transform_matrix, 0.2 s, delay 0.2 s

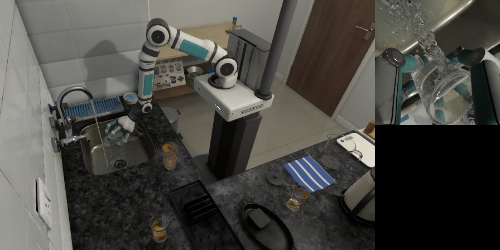R 634 -153 830, 79 4 -61, 61 -1 79, 56, tips 0 -35 145, 33 -15 144, 19 31 144, -20 30 145, -41 -13 145. Base. Camera 797 886 1804, -39 -64 -66, -87 49 5
matrix: -0.026 0.613 0.790 0.634 0.999 -0.012 0.042 -0.153 0.035 0.790 -0.612 0.830; gripper: 0.056; thumb: 0.000 -0.035 0.145; index: 0.033 -0.015 0.144; middle: 0.019 0.031 0.144; ring: -0.020 0.030 0.145; little: -0.041 -0.013 0.145
base: 0.000 0.000 0.000

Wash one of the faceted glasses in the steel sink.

matrix: -0.367 0.388 0.845 0.632 0.830 0.548 0.108 -0.161 -0.421 0.741 -0.523 0.844; gripper: 0.041; thumb: 0.000 -0.009 0.132; index: 0.000 0.000 0.125; middle: -0.001 0.000 0.126; ring: 0.000 -0.001 0.125; little: -0.004 -0.001 0.127
